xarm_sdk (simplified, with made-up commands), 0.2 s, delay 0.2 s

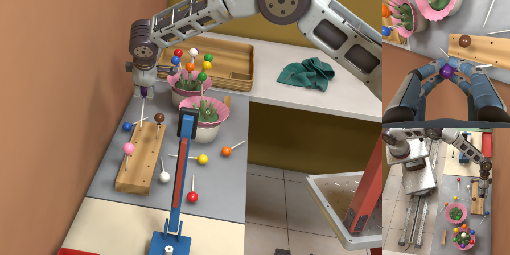R 743 529 208, 48 -13 -87, -84 20 -50, 3, tips 19 -8 147, 18 11 147, -18 12 146, -18 -12 146. Base. Camera -430 751 896, 79 -26 -56, -23 -97 11
arm.set_servo_cartesian([742.6, 528.6, 208.0, -150.2, -0.7, -104.1])
arm.set_gripper_position(22)
arm.move_thumb(18.9, -8.2, 146.7)
arm.move_index(18.4, 11.1, 146.7)
arm.move_middle(-18.4, 12.3, 146.3)
arm.move_ring(-18.4, -11.8, 146.1)
base.move(0.0, 0.0, 0.0)

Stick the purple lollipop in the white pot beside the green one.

arm.set_servo_cartesian([791.4, 468.4, 263.4, -132.7, -7.9, -102.6])
arm.set_gripper_position(0)
arm.move_thumb(18.5, -1.3, 143.6)
arm.move_index(18.4, 1.9, 143.0)
arm.move_middle(-18.4, 3.0, 142.4)
arm.move_ring(-18.4, -4.8, 143.3)
base.move(0.2, -0.1, 0.0)
